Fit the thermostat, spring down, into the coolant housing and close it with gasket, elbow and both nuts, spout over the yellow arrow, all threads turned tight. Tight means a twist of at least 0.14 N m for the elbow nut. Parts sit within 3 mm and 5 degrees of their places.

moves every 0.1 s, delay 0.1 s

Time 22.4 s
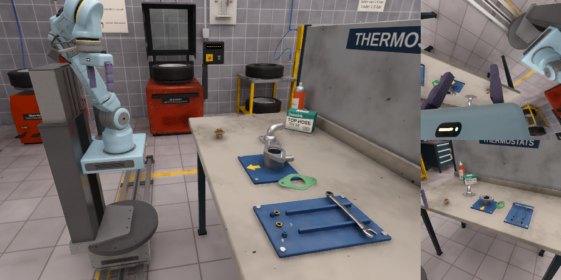C523 R411539431496600497417498556072e364508494

hold
B500498500
B500491500
B500482500
B500473500
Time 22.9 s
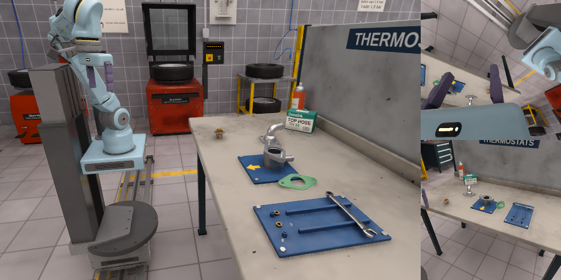C523 R412539428496600497417498556072e365507493

B500465500
B500457500
B500450500
B500445500
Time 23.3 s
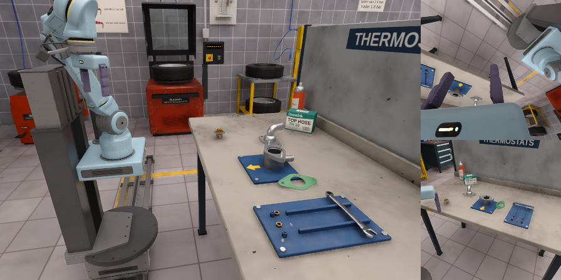C523 R415539409496600497417498556072e369508473

B500440501
B500437501
B500435500
B500433500
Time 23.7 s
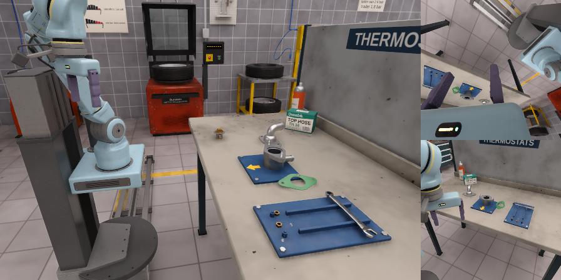C523 R420539386496600497417498556072e372508453

B500433500
B500436500
B500437500
B500442500
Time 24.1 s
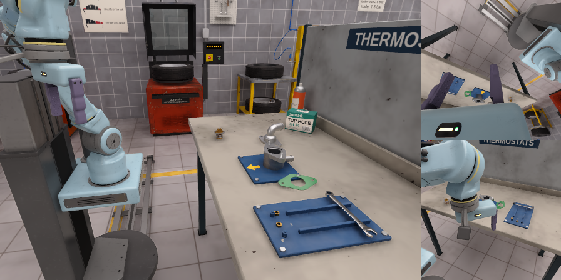C523 R426539353496600497417498556072e379508417

B500447500
B500453500
B500459501
B500466501
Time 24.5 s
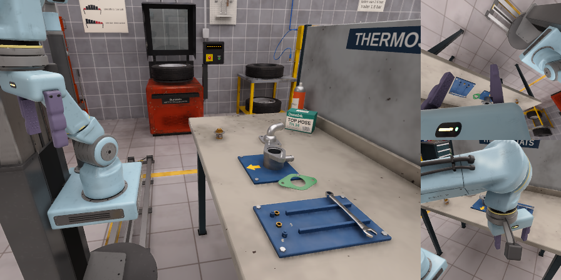C523 R430539335496600497417498556072e383508401

B500475500
B500484500
B500493500
hold
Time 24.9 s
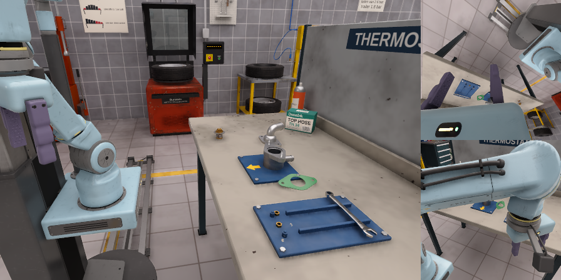C523 R432539325496600497417498556072e385508389

hold
R500499500
R500494500e500494500
R500486500e500486500
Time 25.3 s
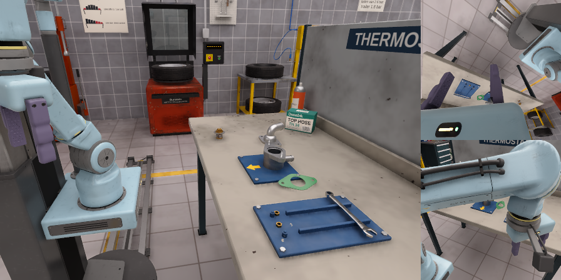C523 R432538326496600497417498556072e385507389

R500479500e501480500
R500475500e502479500
R500476500e502480500
R500479500e501480500
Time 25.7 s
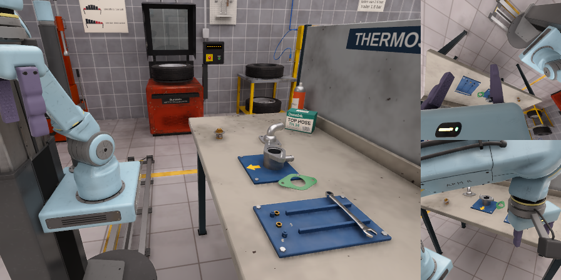C523 R432528326496600497417498556072e386498389

R500480500e500480500
R500481500e499480500
R500481500e500480500
R500481500e500480500
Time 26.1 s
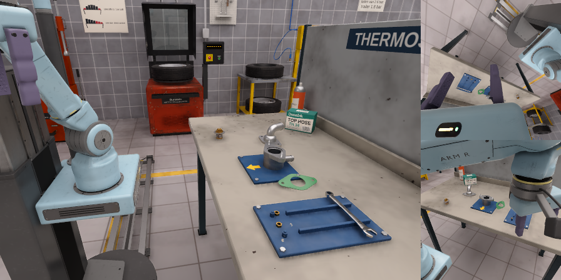C523 R432520326496600497417498556072e386491389

R500482500e499480500
R500488500e497482499
Re497490499
hold
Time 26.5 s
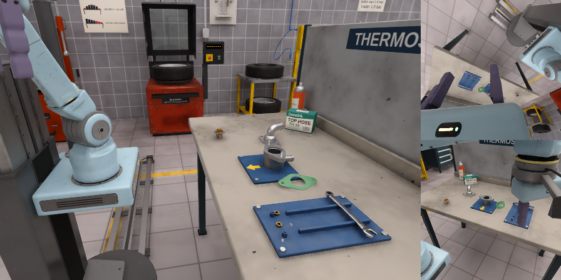C523 R432514326496600497417498556072e385482389

hold
R500499500
hold
R501500501500500500460
R504503505500501500460
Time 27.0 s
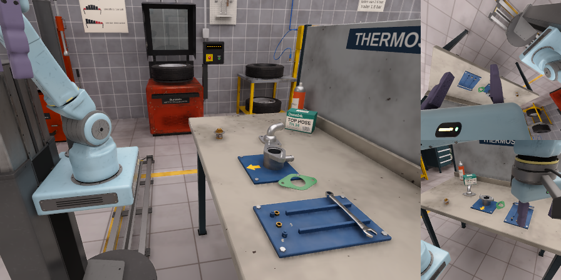C523 R432514325496600497417498556072e385482389

R509507511500501501460
R517514520499502502467
R525521529499503502500
R531525536499504503500
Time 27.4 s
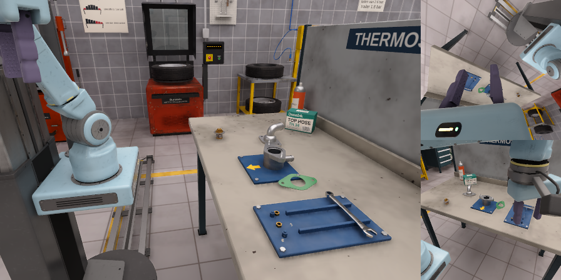C523 R438519332494600496419497558031e386480393

R534528540498505503500e510493512
R536529542498505503500e511494509
R535529542498505503500e515496506
R536530543499505503500
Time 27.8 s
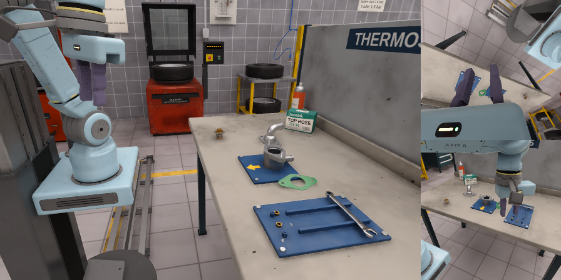C523 R452531350488599494423495564030e391477398

R535528543498505503500
R533527544498505503500
R533526546498505502500
R532526546498505502500e527504492
